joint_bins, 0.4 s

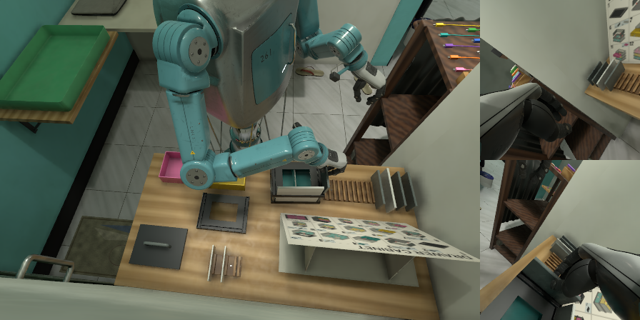R joints 16 27 -35 117 27 -71 12, 402 -105 148, -2 5 -100, 83 55 1, 2, tips 15 38 124, 21 55 125, 4 56 125. L joints 12 12 -35 132 -19 -106 41, 391 152 227, 8 7 -99, -96 -25 -9, 16, tips 15 -31 124, 21 -62 125, 4 -62 125. Torso joints 419. Base. Camera 420 -530 878, -32 36 -88, 81 58 -6

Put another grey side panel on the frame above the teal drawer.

125 130 128 126 128 133 127 0 128 128 128 128 128 128 128 128 128 128 128 128 128 128 128 128 43 128 128 128 128 128 128 128 128 128 128 128 128 128
